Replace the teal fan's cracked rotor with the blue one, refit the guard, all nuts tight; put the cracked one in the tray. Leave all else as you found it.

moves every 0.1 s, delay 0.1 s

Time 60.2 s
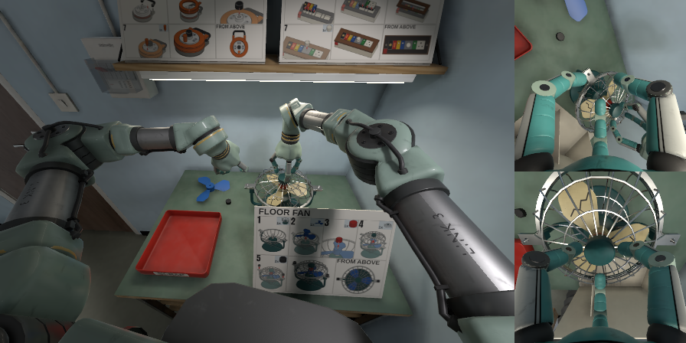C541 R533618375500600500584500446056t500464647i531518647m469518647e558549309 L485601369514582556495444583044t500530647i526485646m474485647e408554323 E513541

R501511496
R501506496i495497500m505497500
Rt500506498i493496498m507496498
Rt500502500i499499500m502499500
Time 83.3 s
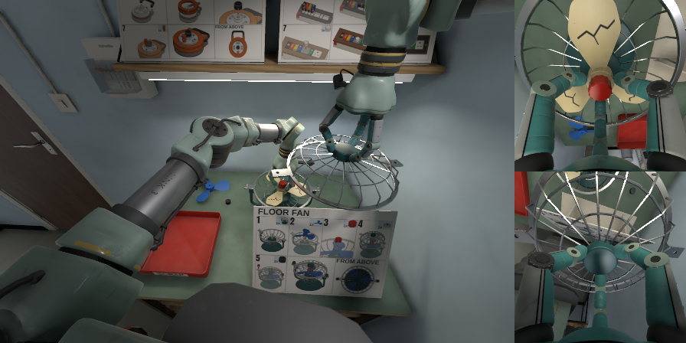C541 R554557329500600500596500471041t500472646i525514645m475515646e598498274 L532631375500600500520500402043t500530647i526485647m475485646e478555331 E513541

hold
L499498498500518500500t500495500i496502500m504502500
L499498498500504500500t500495500i496502500m504502500
L498499498500499500500t500496499i494503498m505503498
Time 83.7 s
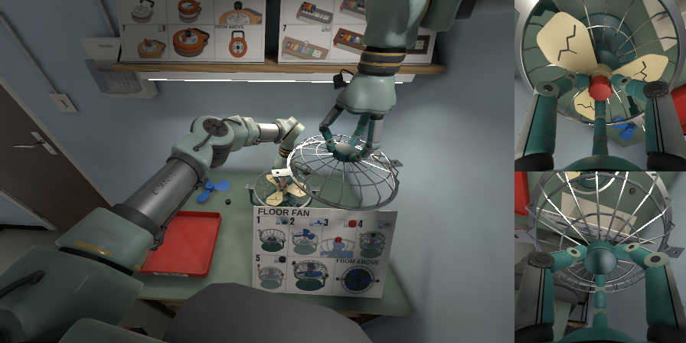C541 R554557329500600500596500471041t500472646i525514645m475515646e598498274 L532631375500600500476500403034t500525647i522487647m479487646e478555331 E513541

L498499498500497500500t500484493i479512489m520512489
L498499498500484500500t500477488i472516482m528517482
L499498498500461500500t500479489i475515484m526515484
L499498498500440500500t500480490i475513485m524515485
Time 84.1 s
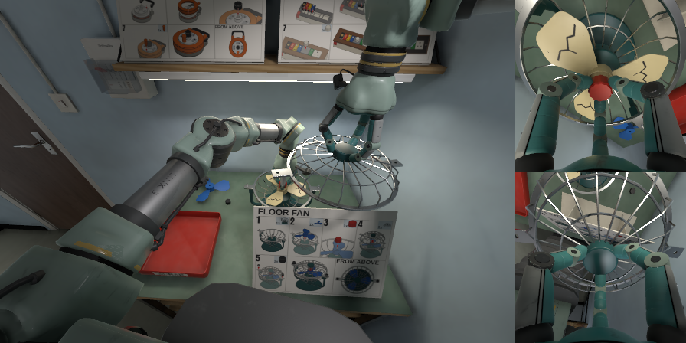C541 R554557329500600500596500471041t500472646i525514645m475515646e598498274 L532631375500600500485500401026t500521646i518490645m482489645e478555331 E513541

L499497498500427500500i476513485
L499497498500422500500
L499498498500420500500t500478488i473515482m526516482
L499498498500419500500t500475486i470516479m529518479
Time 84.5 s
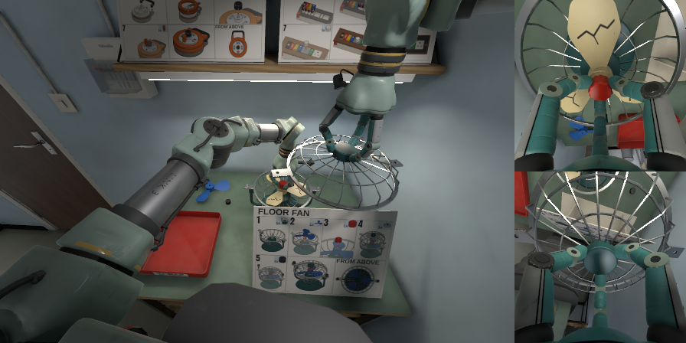C541 R554557329500600500596499471041t500472646i525514645m475515646e598498274 L532631375500600500558500418026t500521646i518490645m482489645e479555331 E513541

L499497498500419500500t500473484i467518476m532519476
L499497498500419500500t500473484m532520475
L499497498500419500500i467518475
L499497497500419500500
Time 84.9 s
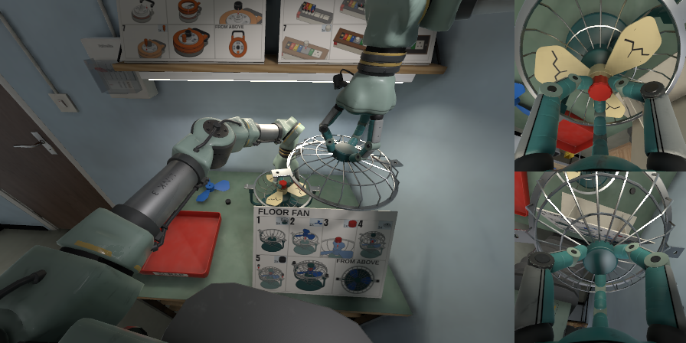C541 R554557329500600500596500471041t500472646i525514645m475515646e598498274 L532631375500600500600500492025t500521645i518490645m482489645e479555331 E513541

L499497497500419500500
L499497497500419500500t500473484i467519474m533521474
L499497498500418500500
L499497498500418500500i466519474
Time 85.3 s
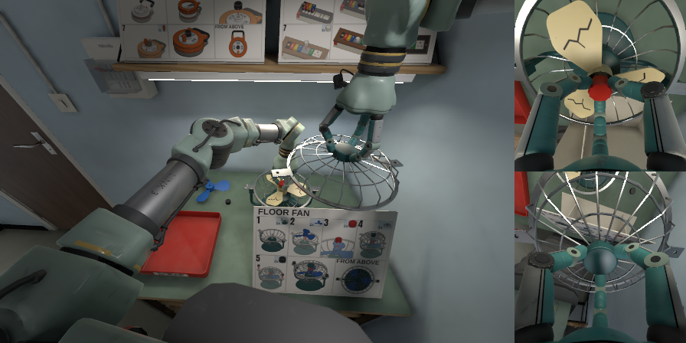C541 R554557329500600500596499471041t500472646i525514645m475515646e598498273 L532631375500600500569500572025t500521645i518490645m482489645e478556331 E513541

L499497498500419500500e502508499
L499497498500419500500
L499497498500419500500
L499497498500419500500
